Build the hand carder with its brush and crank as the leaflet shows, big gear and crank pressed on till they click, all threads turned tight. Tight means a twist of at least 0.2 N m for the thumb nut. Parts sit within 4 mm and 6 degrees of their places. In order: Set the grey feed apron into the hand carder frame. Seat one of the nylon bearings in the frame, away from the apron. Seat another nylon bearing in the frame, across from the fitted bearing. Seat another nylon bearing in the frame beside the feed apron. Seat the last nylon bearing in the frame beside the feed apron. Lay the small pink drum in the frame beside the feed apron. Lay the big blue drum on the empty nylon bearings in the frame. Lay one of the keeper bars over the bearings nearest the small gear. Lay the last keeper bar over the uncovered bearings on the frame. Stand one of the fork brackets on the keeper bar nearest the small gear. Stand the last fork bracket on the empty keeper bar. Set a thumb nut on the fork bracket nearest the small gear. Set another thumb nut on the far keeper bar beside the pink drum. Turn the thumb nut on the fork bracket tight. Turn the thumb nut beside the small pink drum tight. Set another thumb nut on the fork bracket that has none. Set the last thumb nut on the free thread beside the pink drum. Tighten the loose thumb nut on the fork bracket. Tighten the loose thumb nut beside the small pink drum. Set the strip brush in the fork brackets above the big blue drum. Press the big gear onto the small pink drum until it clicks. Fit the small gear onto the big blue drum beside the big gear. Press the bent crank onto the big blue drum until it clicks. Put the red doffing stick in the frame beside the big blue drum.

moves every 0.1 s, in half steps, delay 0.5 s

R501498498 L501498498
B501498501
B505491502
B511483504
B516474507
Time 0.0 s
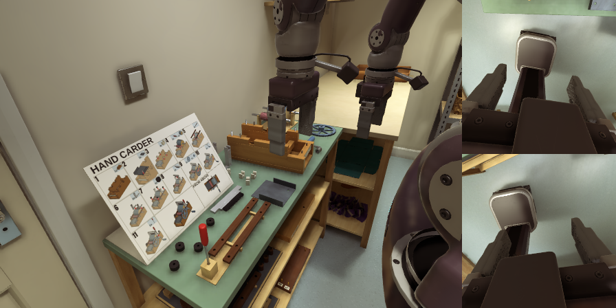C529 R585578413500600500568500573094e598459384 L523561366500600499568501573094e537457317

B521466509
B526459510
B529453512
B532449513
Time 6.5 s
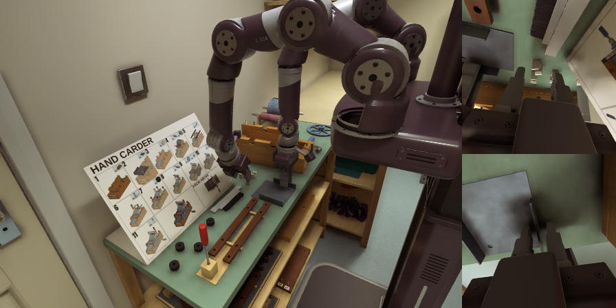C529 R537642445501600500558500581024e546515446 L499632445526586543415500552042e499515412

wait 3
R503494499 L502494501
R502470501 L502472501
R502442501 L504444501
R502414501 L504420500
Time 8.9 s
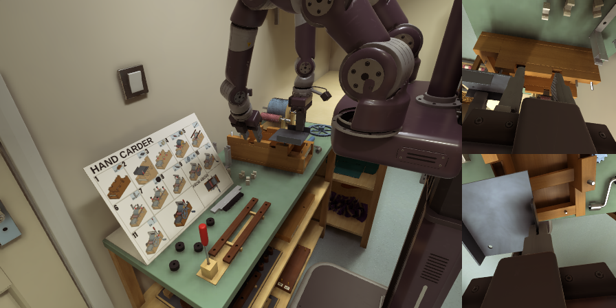C529 R557604481500600499552501586002e563477479 L511606464526587542415500552042e515491420

L500524496
hold
hold
hold
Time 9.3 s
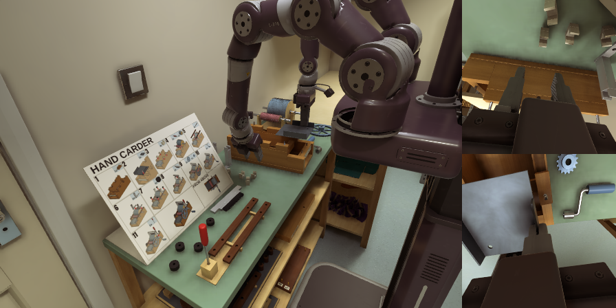C529 R563607494500600499550500587002e570481489 L511626464526587542415500553042e511509424

hold
hold
L500500496
R501500496
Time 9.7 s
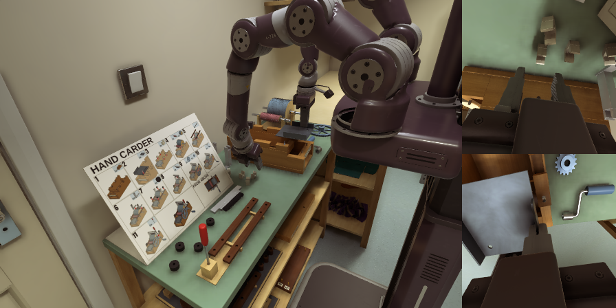C529 R563608494501600500550500587002e571481489 L511632463526587542415500552042e510516425

hold
R501498496
hold
hold
R505510498501498503500
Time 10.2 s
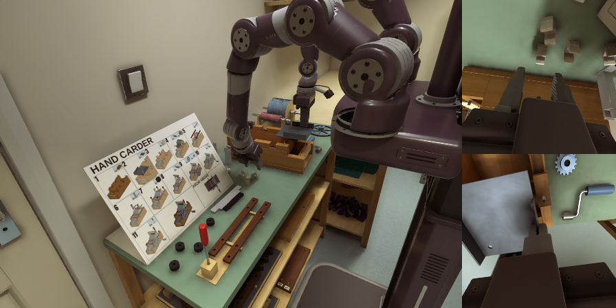C529 R563608494501600500550500587002e571481489 L511632463526587542415500552042e510516425

R507526498
R507536498501498503500
R505538498
R503538497
R501536496
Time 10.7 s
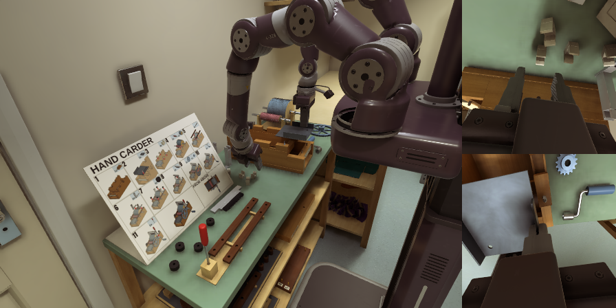C529 R563608494501600500550500587002e571481489 L511633463526587542415500552042e509516425

R501524496
hold
hold
hold
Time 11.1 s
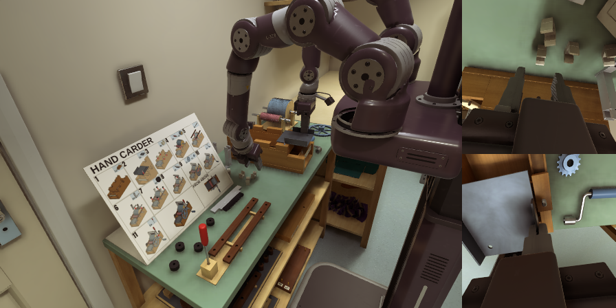C529 R564615494499600501548500588002e573489488 L511633463526587542415500552042e509516425

hold
R500500500
R500500500503500499500
R500502500
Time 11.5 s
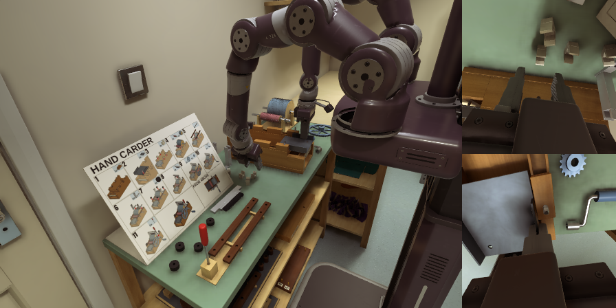C529 R564621494499600501548500588002e573494488 L510633463526587542415500552042e509516425

R501504498
R501504496
R503504497
R503504499
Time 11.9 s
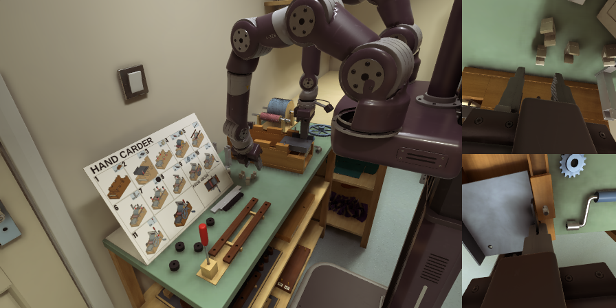C529 R564621495499600501548500588002e573494488 L511633463526587542415500552042e509516425

R503504499
R501504498
R501504498
R501504498
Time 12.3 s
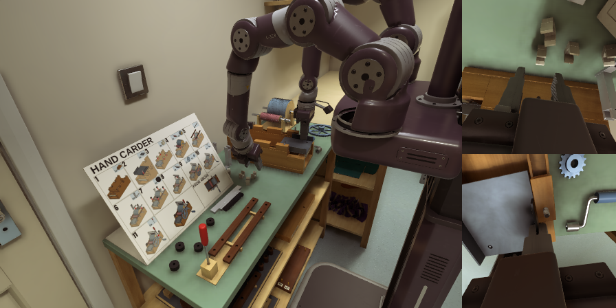C529 R564622494500600502548499588002e574496486 L511633463526587542415500552042e509516425

R503504499
R503502499
R501500498
hold
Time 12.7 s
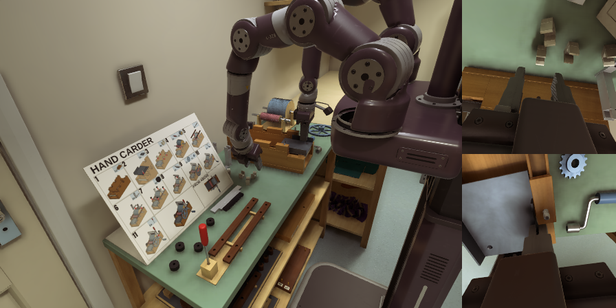C529 R564623495500600502548499588002e574497486 L511633463526587542415500552042e509516425

hold
R501500498502500501520 L520498487
L541498473
L559498459e519488495
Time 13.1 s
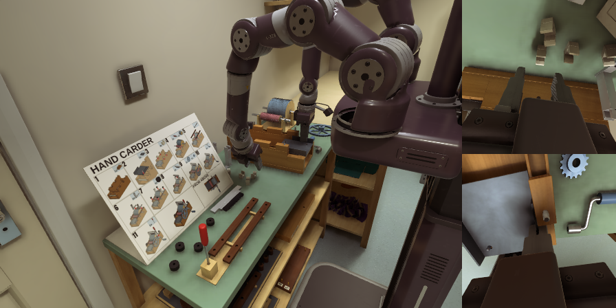C529 R564624495500600501549499587002e573498488 L510633463526587542415500552042e509516425

R500492500 L574498450e526488495
R500470500 L576498448
R498446499 L571498451
R484438492497510497500 L556498462
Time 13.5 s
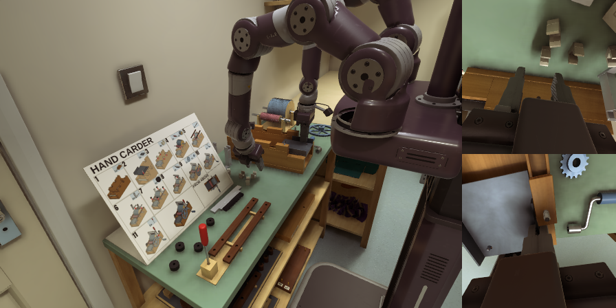C529 R564624494500600501549499587019e574498487 L513633461526587542415500552042e510515425

R470442484493520495520 L538498474
R450462474490538492500 L521500485
R427482461485556490500 L509500493
R408494449481568488500
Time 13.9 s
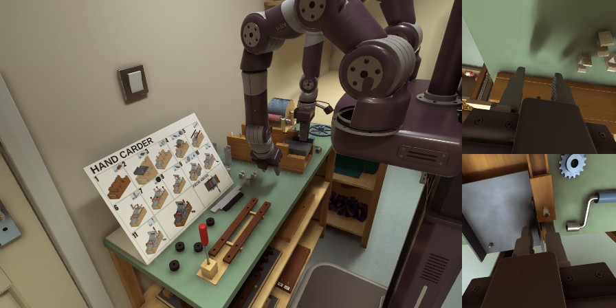C529 R564620494499600502549499587022e574496486 L528632451526587542415500552042e516513423

R401498446479572487500
R397498444477574489500
R395498446475576492500
R392496447475576499500
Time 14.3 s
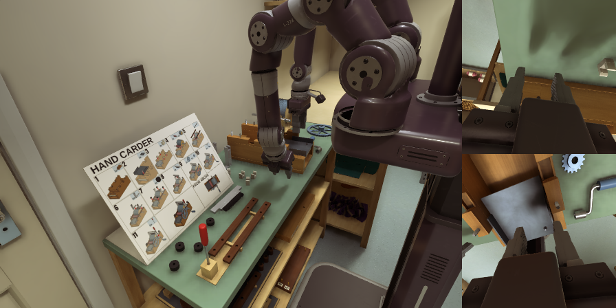C529 R556610490504600497566500575042e568485485 L535632446526587542415500552042e520513422

R390496446474574505500
R391498449474574507500
R398502453473574509500
R410514460477566508500
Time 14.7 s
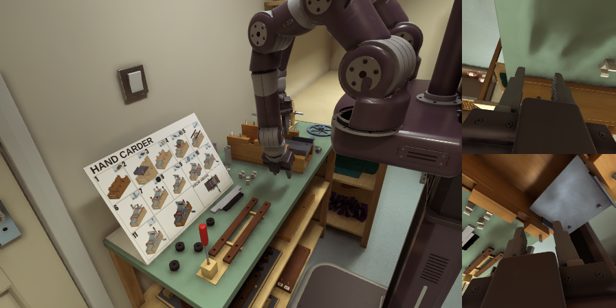C529 R534610479507597479595500531042e558490481 L535632446526587542415500552042e520513422

R426530469484548507500
R450552480490530505500
R476576490
R494582498
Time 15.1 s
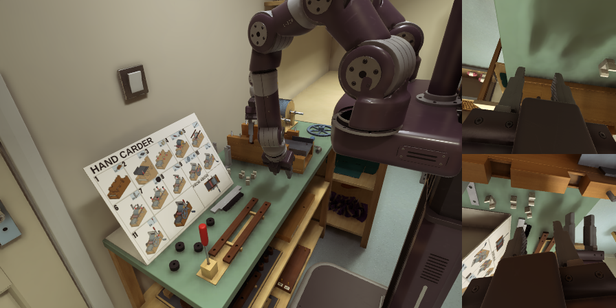C529 R512610467490592462597501477042e552497478 L535632446526587542415500552042e520513422

R500570500
R502546501
hold
R504504500
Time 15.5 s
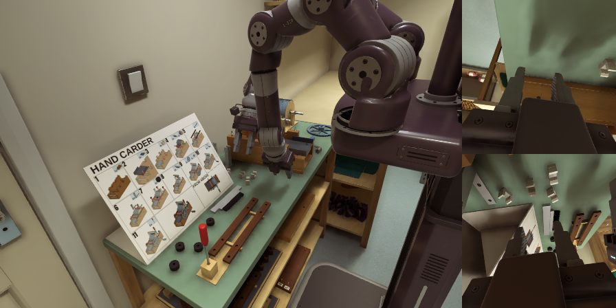C529 R498619461475587458586500448042e547507476 L535632446526587542415500552042e520513422

hold
hold
R500498500
R500500500500500500484
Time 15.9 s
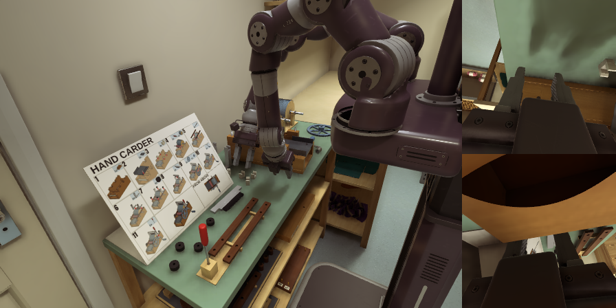C529 R497632461475587458585500448042e545520477 L535632446526587542415500552042e520513422

R497514501500498500500
R496530500499498502500
R497536501499498502500
R500532500
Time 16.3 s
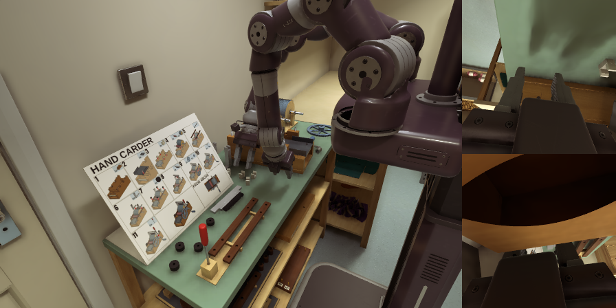C529 R498632461474587458585500448042e545521477 L535632446526587542415500552042e520513422

R500518500
R501504498500500500474
hold
hold
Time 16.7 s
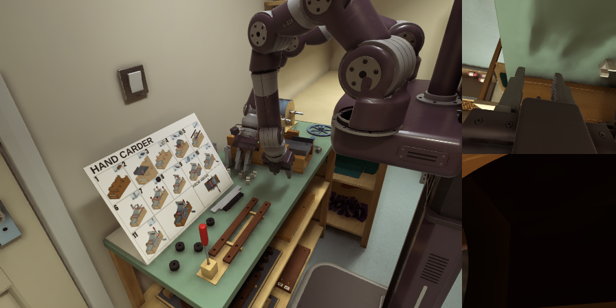C529 R497637461474587457586500449026e544525477 L535632446526587542415500552042e520513422

hold
hold
hold
hold
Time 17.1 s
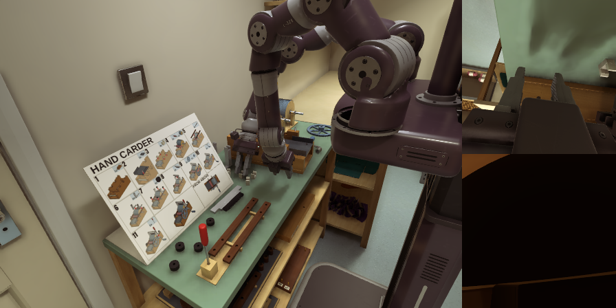C529 R496640462475587457586500449013e544530477 L535632446526587542415500552042e520513422

hold
R503494499
R502472501
R502446501
R503420499
R503400499
R508392507
R514394519498504499500
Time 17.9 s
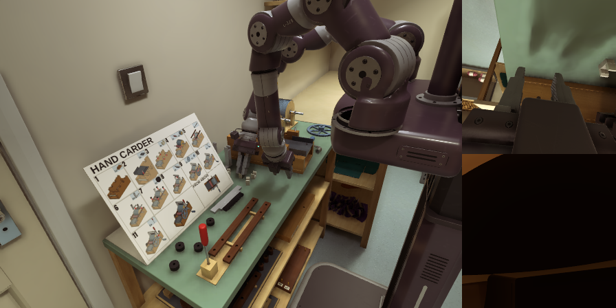C529 R497639462475587457586500449013e544529477 L535632446526587542415500552042e520513422

R520418536498524499500
R526446553498548499500 L499498502
R533470569500562500500 L482496512
R541486581500568500500 L461492528
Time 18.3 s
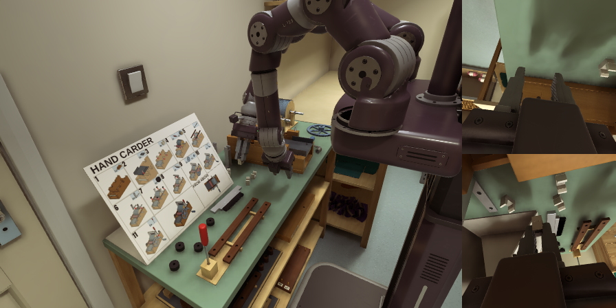C529 R497621462474587457586501449013e546514477 L535632446526587542415500552042e520513422

R545494587500572500500 L438488542
R548498592500572500500 L422486551
R549500593502572501500 L419486554
R551500593503572499500 L424490552
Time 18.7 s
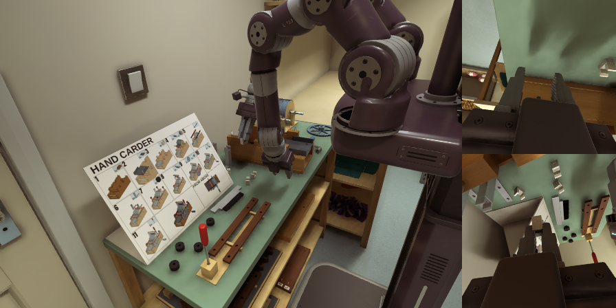C529 R501606471464586464571500430013e553497479 L535632447526587542415500552042e520513422

R553498594501572498500 L447504535
R554498592500572500500 L471518519
R549500584502568501500 L489516506
R543502571502558501500
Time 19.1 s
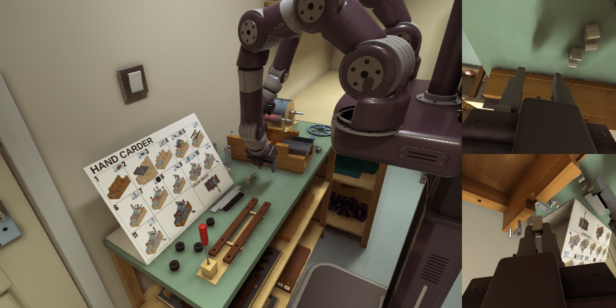C529 R510605491450586486526500403013e564493484 L520630456526587542415500552042e514512423

R528514548503538499500
R515524523503518499500
R503518508
hold
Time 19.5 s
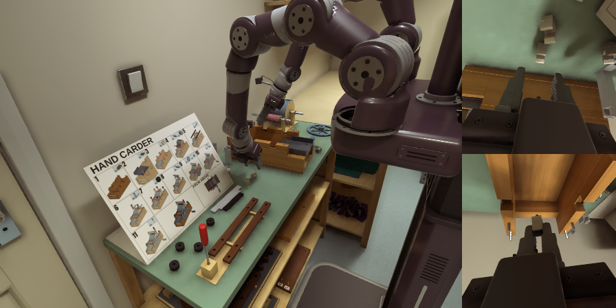C529 R521605511450586513474499404013e574493485 L510632463526587542415500552042e509515425

R501498498500500500500
hold
hold
L503498499501500498500
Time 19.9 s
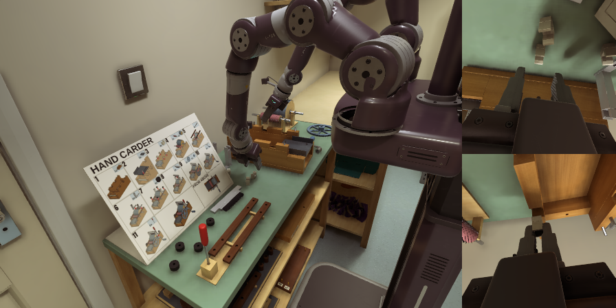C529 R526609520455586525452500412013e579499484 L510632463526587542415500552042e509516425

R498502499500502500500
R498504499498502499500
R499504497
R499504497
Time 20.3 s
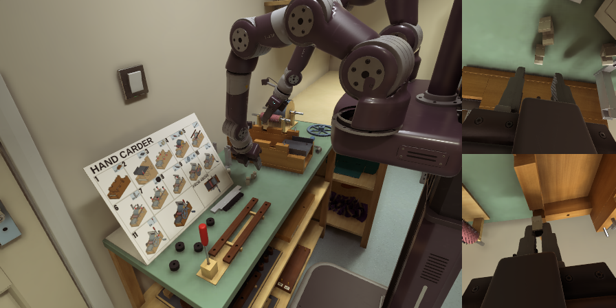C529 R526609520455586525451500413013e579500484 L510632463526587542415500552042e509515425

R501506498
R501506498
R501506498
R501506498
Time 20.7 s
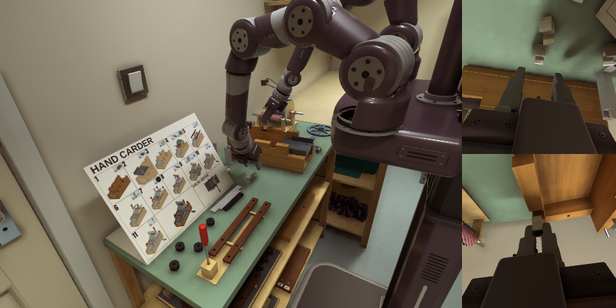C529 R525610520456586524451499413013e579500484 L510632463527586543415501552042e509516425

R501506498
R501506498
R501506496
R501506496
